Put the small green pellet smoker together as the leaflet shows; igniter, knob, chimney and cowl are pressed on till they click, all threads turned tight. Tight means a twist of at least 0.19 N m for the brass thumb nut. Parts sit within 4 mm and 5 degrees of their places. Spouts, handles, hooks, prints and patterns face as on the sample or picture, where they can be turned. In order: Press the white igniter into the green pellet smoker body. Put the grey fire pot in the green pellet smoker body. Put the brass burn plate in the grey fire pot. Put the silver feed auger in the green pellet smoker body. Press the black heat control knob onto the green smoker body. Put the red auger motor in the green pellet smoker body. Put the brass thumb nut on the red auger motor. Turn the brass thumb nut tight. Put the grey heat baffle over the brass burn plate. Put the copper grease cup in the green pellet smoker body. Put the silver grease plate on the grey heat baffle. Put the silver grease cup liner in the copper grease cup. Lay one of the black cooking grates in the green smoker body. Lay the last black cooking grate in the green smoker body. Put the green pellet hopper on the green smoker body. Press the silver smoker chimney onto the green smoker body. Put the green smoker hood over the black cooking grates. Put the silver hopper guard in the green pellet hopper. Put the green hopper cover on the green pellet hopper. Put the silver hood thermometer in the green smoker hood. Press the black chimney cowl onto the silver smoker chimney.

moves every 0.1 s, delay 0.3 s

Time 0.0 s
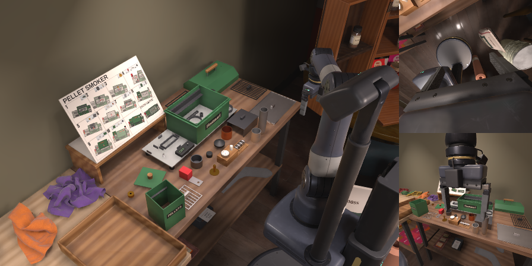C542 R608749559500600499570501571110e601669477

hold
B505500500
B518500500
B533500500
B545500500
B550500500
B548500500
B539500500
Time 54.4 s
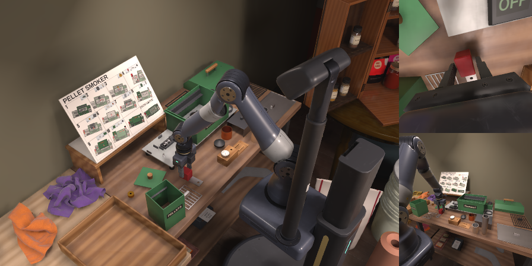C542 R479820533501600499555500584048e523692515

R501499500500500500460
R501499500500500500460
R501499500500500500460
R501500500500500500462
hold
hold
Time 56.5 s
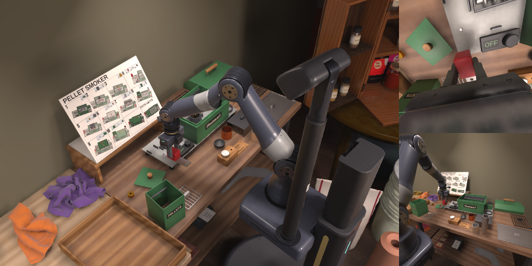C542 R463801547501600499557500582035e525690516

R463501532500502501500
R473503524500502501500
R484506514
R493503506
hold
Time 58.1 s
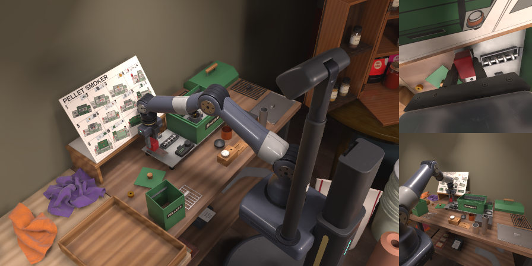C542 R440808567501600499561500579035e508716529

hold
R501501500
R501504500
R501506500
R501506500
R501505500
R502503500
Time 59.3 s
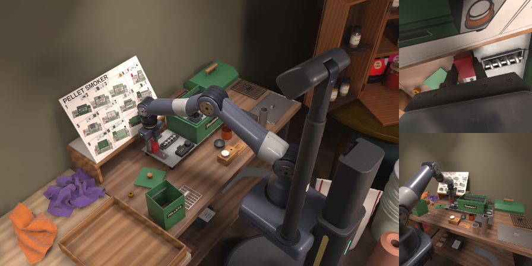C542 R440812567501600499561500579035e507718530

R501499500500500500508
hold
hold
hold
hold
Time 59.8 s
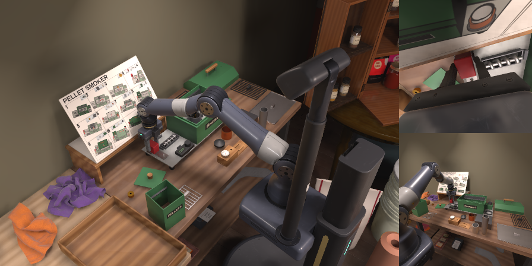C542 R440812567501600499561500579043e507718530

R502491500
R502482499
R500475495501497500500
R497474489500492500497
R493482474500481500500
R489494459500469500500
R486501449500462500500
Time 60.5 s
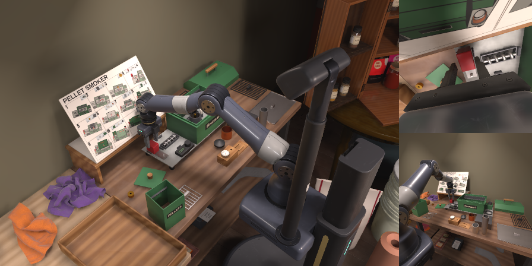C542 R439803564501600500556500583040e509714527

R485504448500462500500
R486510448500462500500
R486517450499462500500
R486522452499464500500
R487524452500464500500
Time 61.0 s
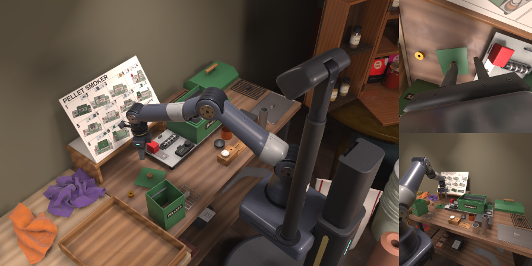C542 R431804539501600500493500600040e505711514

R487522452500464501500
R487519454499465501500
R490513464499473500500
R494507476500482500500
R498501488500491500500
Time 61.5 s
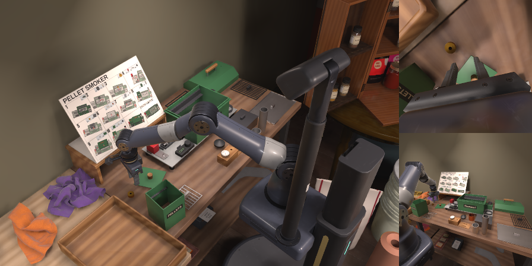C542 R423816513501600500432501573040e498719502

hold
hold
R501506501500500501500
R501513501
R501514500
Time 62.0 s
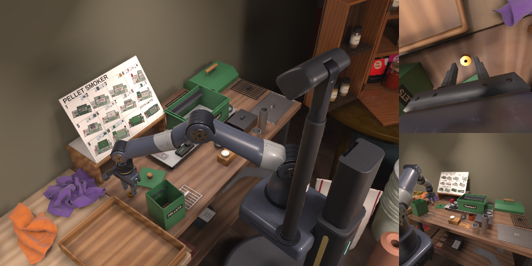C542 R421818506501600500420501561040e496721499

R501511500
R501506500
R501501500
hold
R502499500500500500460
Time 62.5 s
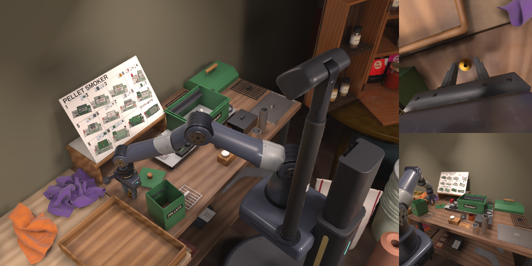C542 R421825506501600500420501561040e495724499

hold
R501499500
hold
hold
hold
hold
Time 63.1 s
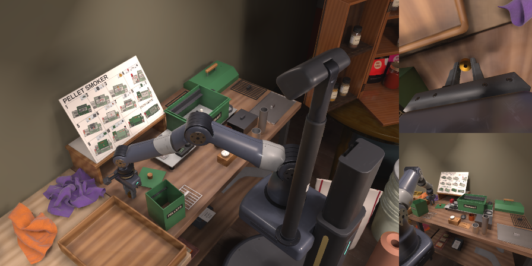C542 R421825506501600500420501561026e495724499

hold
R501491501500499500500
R503481503500498500500
R509467512500491500500
R516459522500483500500
R522462533500476500500
R527473540500471500500
R529486545500467500500
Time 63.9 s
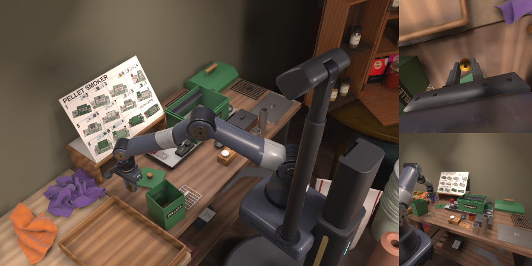C542 R424812512501600500413501549026e499715501

R530495547500465500500
R531499548501464500500
R532499548501463500500
R531500547500464500500
R529501545500467500500
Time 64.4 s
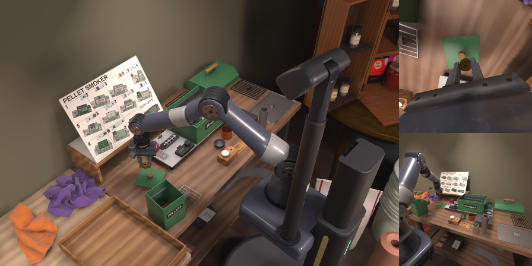C542 R438805533500600499400500497026e508705510

R523504535501474500500
R515507521501483500500
R508506510500491500500
R503501503500497500500
hold
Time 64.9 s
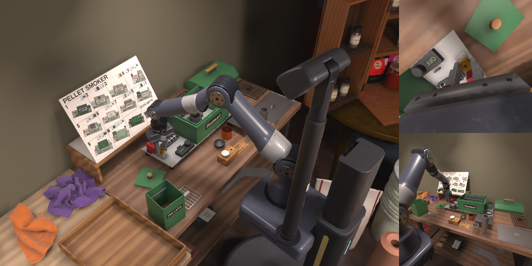C542 R453808556500600499420500441026e516702523

hold
hold
R500502499
R500505499
R500506500
R501505500
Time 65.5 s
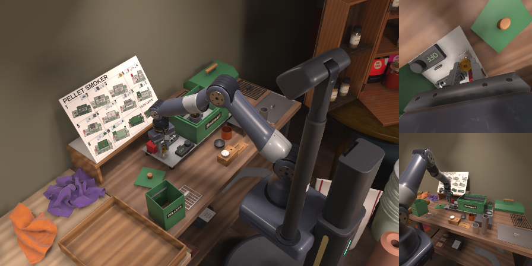C542 R453808557500600499421500439026e516702524

R502503500
hold
hold
hold
R501501499
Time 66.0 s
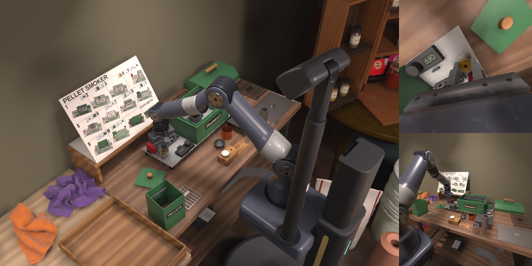C542 R453811556500600499421500439026e515704524

R501504499
R501505500
R501504500500504500500
R501502500500523500500
R501501500500542500500
R501501500500551500500
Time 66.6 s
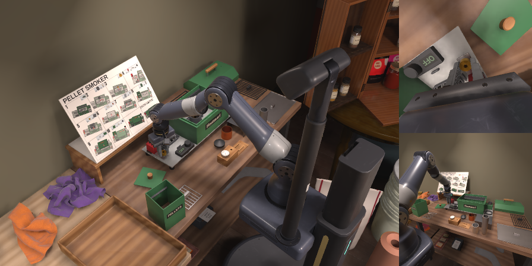C542 R453813556500600499421500439026e514705524

R501501500500553500500
R501501500500554500500
R501501500500554500500
R501501500500553500500
R501501500500554500500
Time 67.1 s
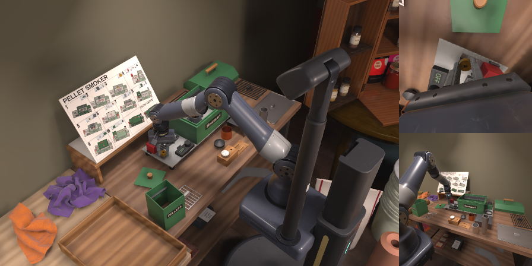C542 R453813556501600500401501516026e514705524

R501501500500554500500
R501501500500554500500
R501501500500554500500
R501501500500554500500
R501501500500553501500
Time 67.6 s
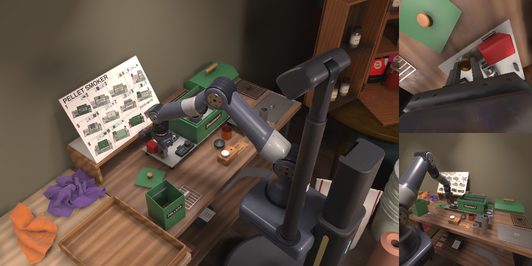C542 R453813556501600500459501591026e514705524

R501501500500553501500
R501501500500554500500
R501501500500553500500
R501501500500554500500
R501501500500554500500
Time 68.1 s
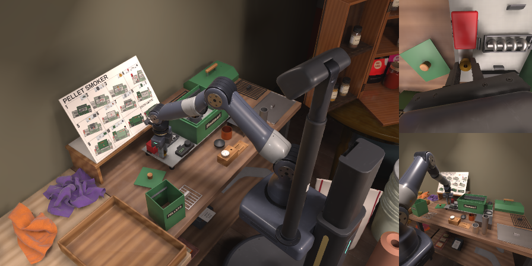C542 R453813556500600500546500589026e514705525

R501501500500554500500
R501500499500553500500
R501500499500553501500
R501500499500553501500
R501500500500553500500
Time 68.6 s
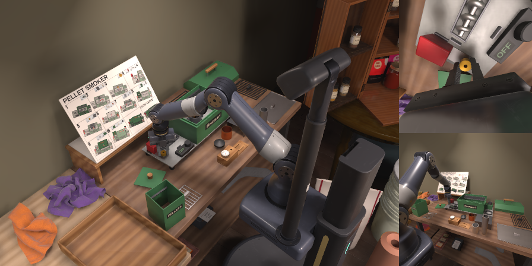C542 R453813556501600499600499509026e514705525

R501500500500552500500
R501500500500553500500
R501499500500553500500
R500499500500553500500
R500499500500550500500
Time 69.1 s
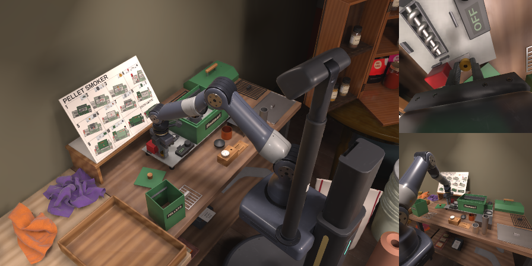C542 R453813556501600499554499416026e514705525

R500499500500530501500
R500499500500510501500
hold
hold
R500499500500500500510
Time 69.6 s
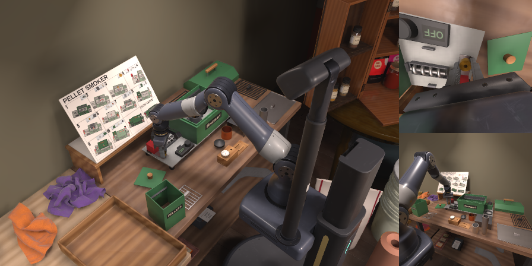C542 R453813556501600499480499402026e514705525

R500499500500500500508
hold
hold
R502499500500496500500
R502499500500478500500
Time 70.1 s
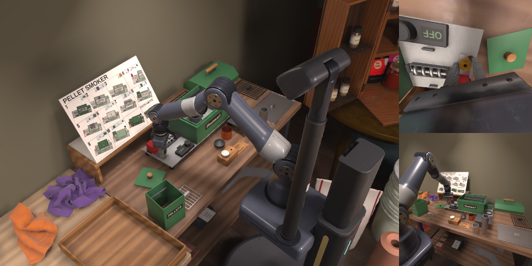C542 R453813556501600499479499402034e514705525

R502499500500459501500
R501499500500449501500
R501499500500448500500
R501499500500448500500
R501499500500448500500
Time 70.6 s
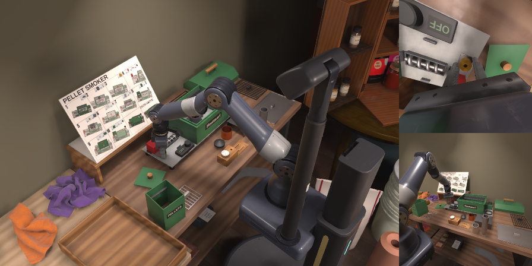C542 R453813556500600499520499402034e514705525

R501499500500448500500
R501499499500448500500
R501499499500447500500
R501499500500447500500
R501499500500448500500
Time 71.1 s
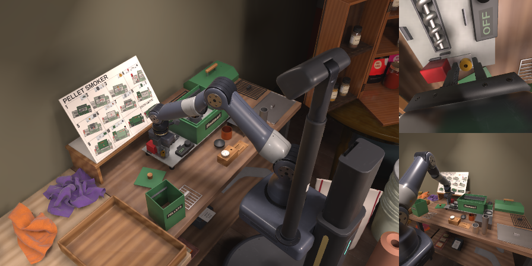C542 R453813556501600499593499462034e514705525

R502499500500448500500
R502499500500448500500
R501499500500448500500
R501499500500448500500
R501499500500448500500
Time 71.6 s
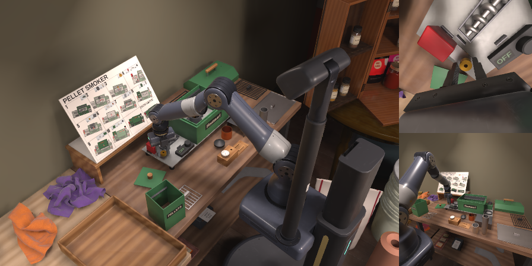C542 R453813556501600500582499557034e514705524

R501499500500447500500
R501499500500448500500
R501499500500448500500
R501499500500448500500
R501499500500449500500
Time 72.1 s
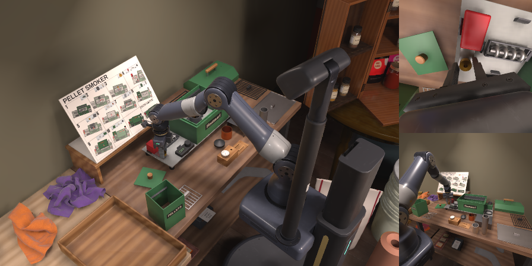C542 R453813556501600500499500600034e514705524

R502499500500448500500
R502499500500448500500
R501499500500448500500
R501499500500447500500
R501499499500451500500
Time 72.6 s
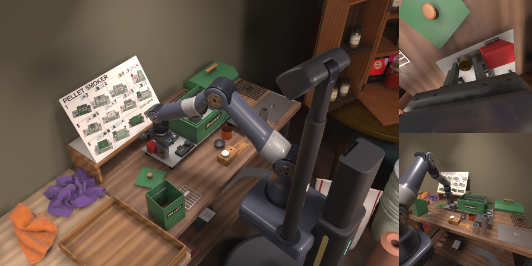C542 R453813556501600500416501555034e514705525

R501499499500470500500
R501499500500490500500
hold
R501499500500500501485
hold
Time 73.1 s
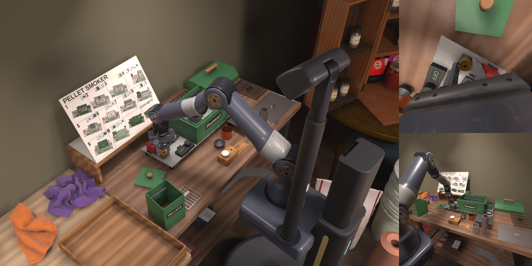C542 R453813556501600500402501482034e514705524

hold
R501499500
R501499500500504500500
R501499500500522500492
R501499500500541500500
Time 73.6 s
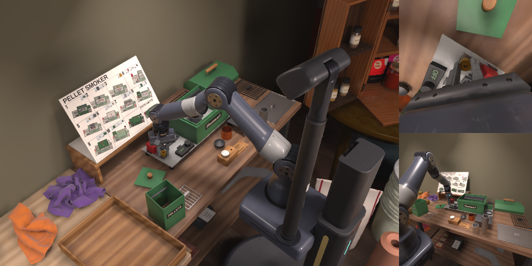C542 R453813556500600500402500481026e514705524

R501499500500550500500
R501499500500552500500
R501499500500552500500
R501499500500552500500
R501499500500553500500
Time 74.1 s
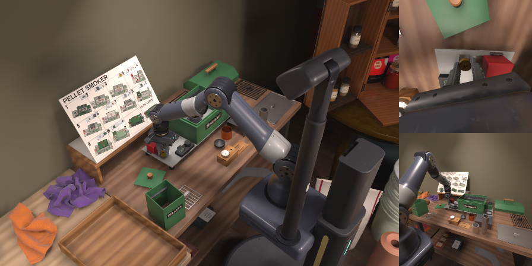C542 R453813556501600499414501550026e514705525

R501499500500552500500
R501499500500552500500
R501499500500552500500
R501499500500552500500
R501499500500552501500
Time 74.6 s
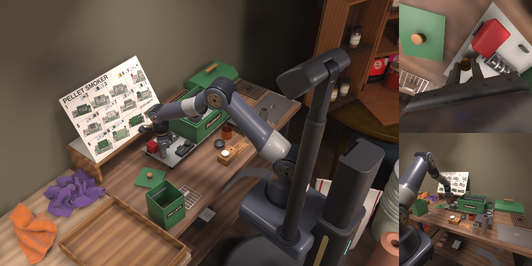C542 R453813556501600499484501599026e514705525

R501499500500553501500
R501499500500553500500
R501499500500552500500
R501499500500552500500
R501499500500552500500
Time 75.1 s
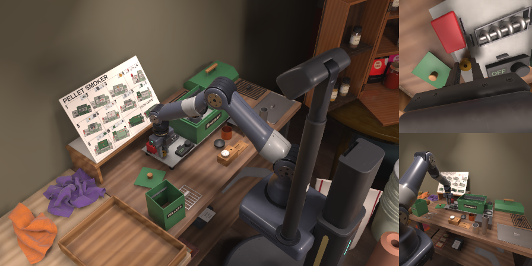C542 R453814556501600499579500561026e514705525

R501499500500553500500
R501499500500553500500
R501499500500552500500
R501499500500552500500
R501499500500552500500
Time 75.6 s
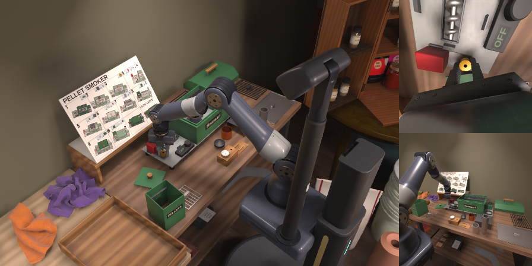C542 R453814556501600499597499477026e514705525

R501499500500552500500
R501499500500552500500
R501499500500553500500
R501499500500549500500
R501499500500531500500
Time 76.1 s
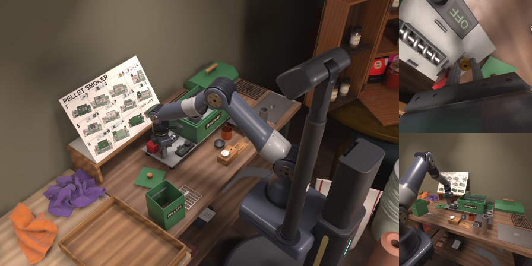C542 R453814556501600499535499406026e514705525

hold
hold
hold
R501499500500500500510
R501499500500500500508
